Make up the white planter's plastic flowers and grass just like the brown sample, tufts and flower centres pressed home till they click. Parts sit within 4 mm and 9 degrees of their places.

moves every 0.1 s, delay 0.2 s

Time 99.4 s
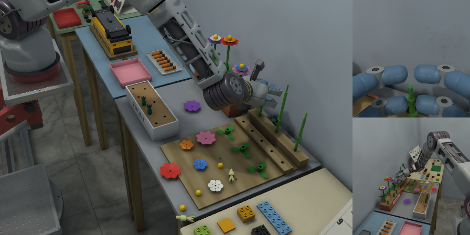C540 R570651463563544564571500429003t518490631i518509630m482511631r482490631e468560455

R500496500t500504500i500497500m500501499r500499499
R500488500t500500499i500498499m500496498r500504498
R500480500t500500498i500497498m500494498r500506498
R500474501t500501498i500496497r500506498
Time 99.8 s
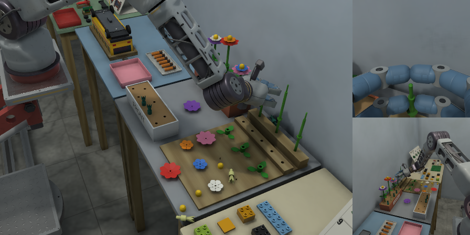C540 R570650463563544564571500429000t518493631i518507631m482511631r482489631e467559456

R500474501i500497498
R500478500
R501486500
R501493500
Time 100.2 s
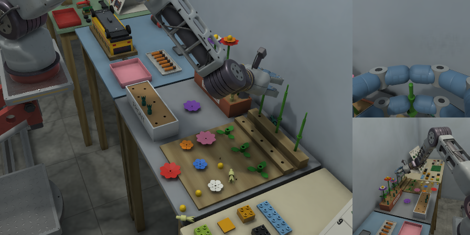C540 R570640463563544563571500429000t518493630i518505630m482509631r482491631e465553457

hold
hold
hold
R490498499500499499500
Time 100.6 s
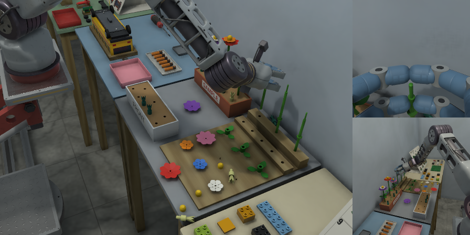C540 R570637463563544564571500429000t518493630i518505630m482509631r482491631e464552458

R478495499500498499500
R463492497501496500500
R451491497501494500500
R441491496500493500500
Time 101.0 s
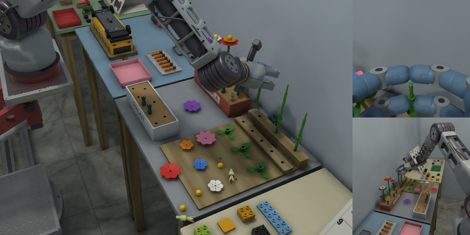C540 R562636463562543566573500431000t518493630i518505630m482509631r482491631e460547457

R435493496500492500500
R433496495501491500500
R433498496501491500500
R433501496501491500500
